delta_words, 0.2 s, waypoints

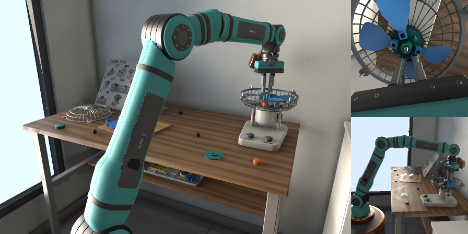R 395 248 1120, 1 100 -1, -100 1 -2, 18. Base. Camera 441, 0 32 95, 100 0 0

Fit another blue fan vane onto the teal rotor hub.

R left 14 up 34 away 2 cw 4 B500500500
